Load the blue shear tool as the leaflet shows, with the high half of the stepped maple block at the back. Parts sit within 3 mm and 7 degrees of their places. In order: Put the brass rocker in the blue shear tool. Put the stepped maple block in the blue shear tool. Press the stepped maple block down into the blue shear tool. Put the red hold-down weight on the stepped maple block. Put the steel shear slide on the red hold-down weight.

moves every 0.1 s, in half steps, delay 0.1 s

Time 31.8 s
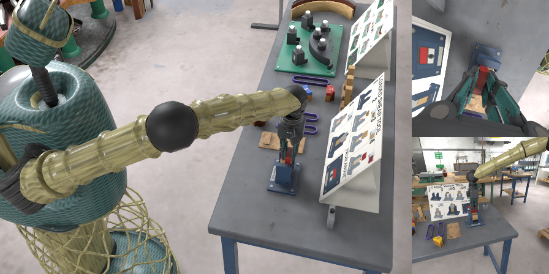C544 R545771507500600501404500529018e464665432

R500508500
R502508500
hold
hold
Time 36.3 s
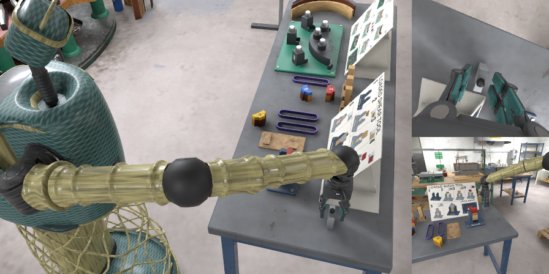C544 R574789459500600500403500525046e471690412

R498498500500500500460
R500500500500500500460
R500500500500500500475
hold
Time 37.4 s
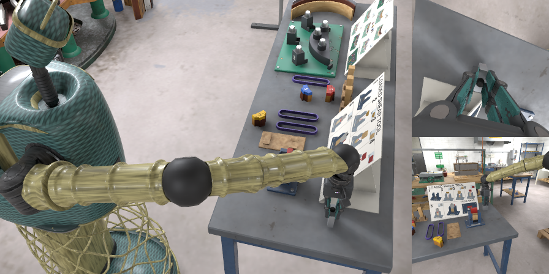C544 R574784459500600500403500525018e469686412

R500400502500502500500
R498396504
R491396513500502500500
R480402529
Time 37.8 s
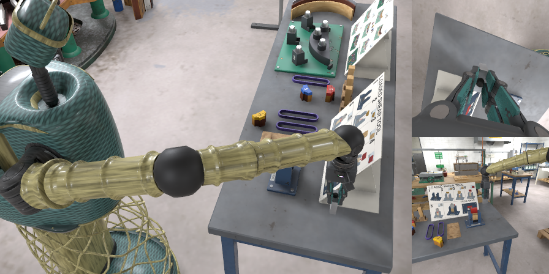C544 R573766459500600500403500526018e466679412

R463426554500502500500
R450452573500502500500
R443476583500502500500e480454525
R443488585e484458529
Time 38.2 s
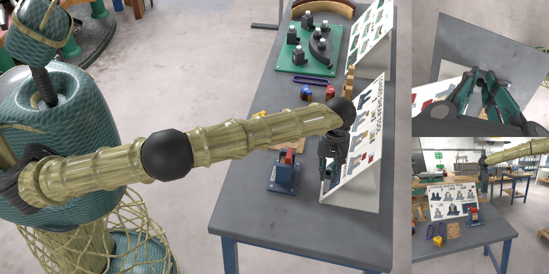C544 R565750472500600500404500527018e461665416

R441496589500502500500
R441498589
R439498588502502502500
R441496587502502502500
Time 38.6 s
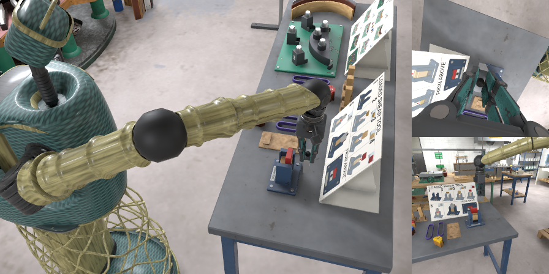C544 R552750490500600499404501528018e458658423

R445498581500502500500
R450504573
R463520552
R480534529
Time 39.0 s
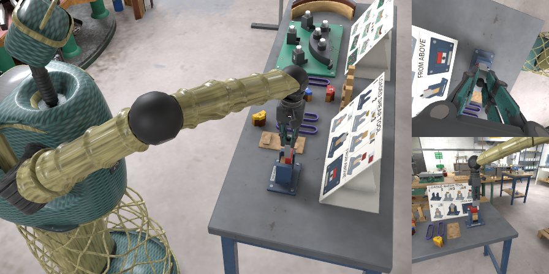C544 R542751505500600500404500529018e457654429

R493540510
R498534502
R498516500
R498502500
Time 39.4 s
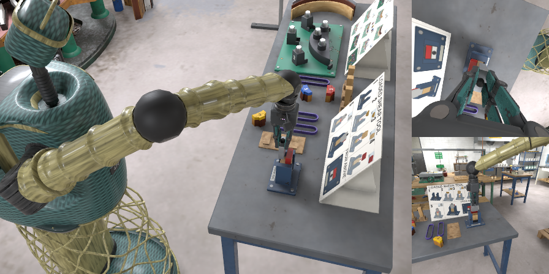C544 R539759509500600500404500529018e459657432

hold
hold
hold
R502500500
R504504498
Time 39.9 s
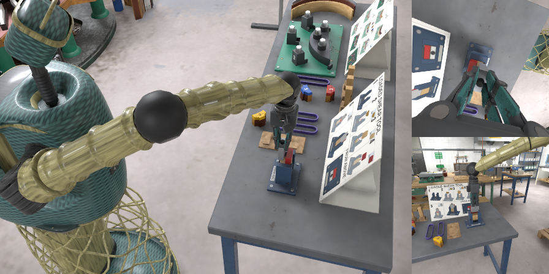C544 R539760509500600500404500529018e459657432

R506506498
R504506498502502500500
R502506498
R500506498500500500500
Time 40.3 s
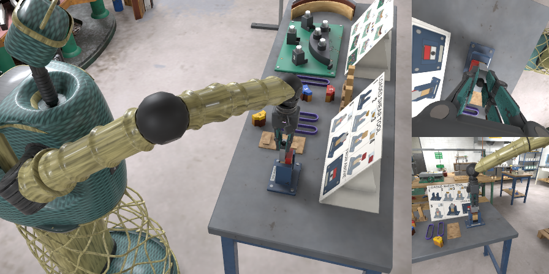C544 R540761509500600501405500530018e460658431

R500506500
R498508502
R498508500
R498506500
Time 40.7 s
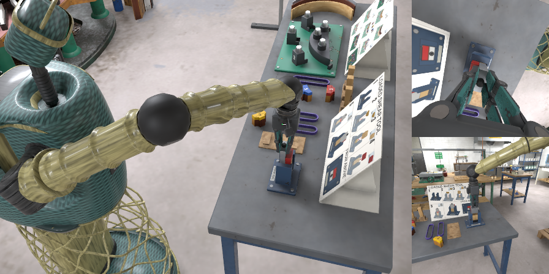C544 R541763509500600500405500530018e460659432

R500506500
R500506500
R500506500
R500506500
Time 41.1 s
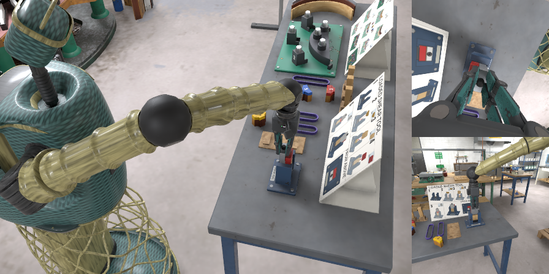C544 R541766509500600500405500530018e461660432

R498508500
R498506500
R500504502
R500504500
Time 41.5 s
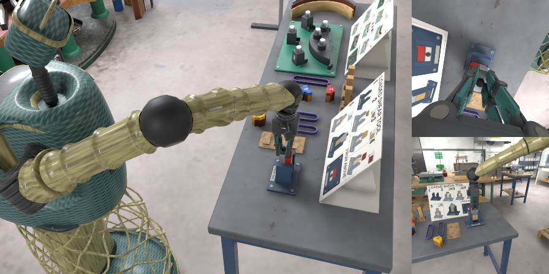C544 R540767509500600500405500530018e461660432

hold
hold
hold
R500504500500500500514
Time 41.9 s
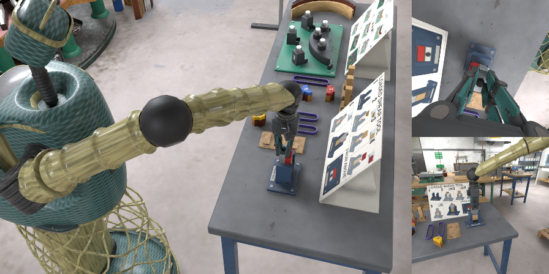C544 R540767509500600500405500530018e461660432

hold
hold
hold
R498496502
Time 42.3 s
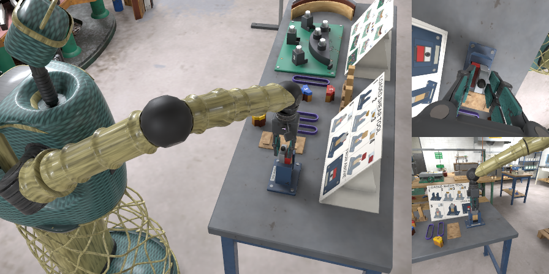C544 R541768509500600500405500530032e461661432

R500486502
R500470500
R500454500
R498444500500500500540
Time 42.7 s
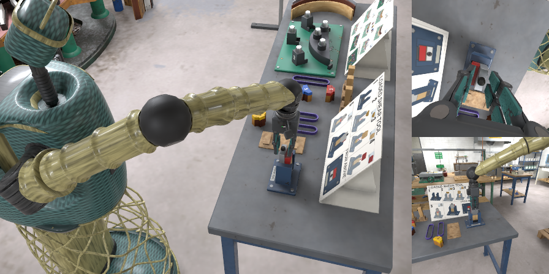C544 R540763509500600500405500530032e460658432

R498434500500500502540
R500426502500500502540
R502422500500500500540
R500426500500500500540
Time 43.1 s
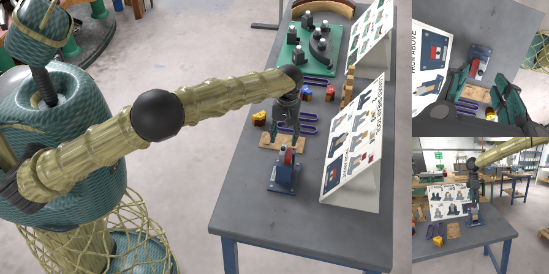C544 R540749509499600500405499530073e456653431

R500444500500500500540
R500462500
R500482500
hold
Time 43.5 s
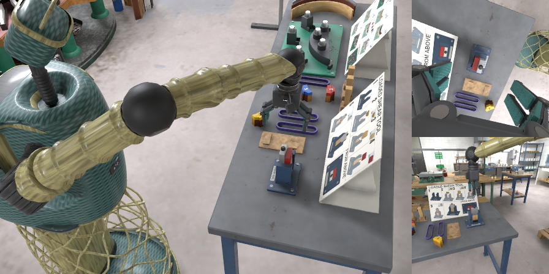C544 R540738509500600500405500530112e453649431

hold
hold
hold
hold
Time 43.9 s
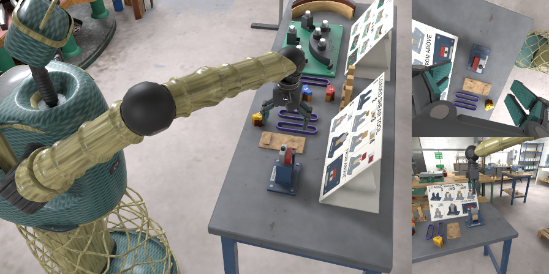C544 R540738509500600500405500530112e453650431

hold
hold
hold
hold
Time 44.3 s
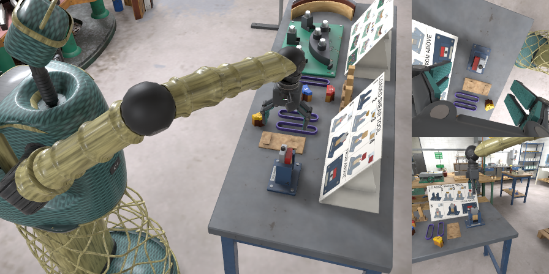C544 R540738509500600500405500530112e453650431

done
